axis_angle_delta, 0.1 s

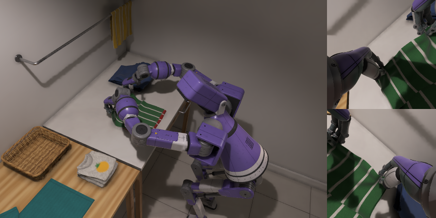R 704 -98 896, -1 0 -100, 99 14 -1, 0, tips 17 48 121, 25 58 126, 4 56 125, -13 50 121. L 704 88 896, -1 1 -100, -99 14 1, 0, tips 20 -46 121, 21 -59 126, 3 -51 124, -13 -50 122. Base. Camera -20 1036 2032, 27 -67 -69, -90 -42 5

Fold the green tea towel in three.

right position: 0.0 0.0 -0.1; rotation: -0.10 0.86 0.50 0.1; thumb: 0.2 2.3 -1.3; index: -0.5 -2.1 -1.0; middle: 0.1 -1.0 -0.5; ring: 0.0 0.0 0.0
left position: 0.0 0.0 -0.1; rotation: -0.77 -0.64 0.01 0.4; thumb: -0.1 -2.6 -1.4; index: -0.2 2.4 -1.1; middle: 0.1 0.6 -0.4; ring: 0.0 0.0 0.0
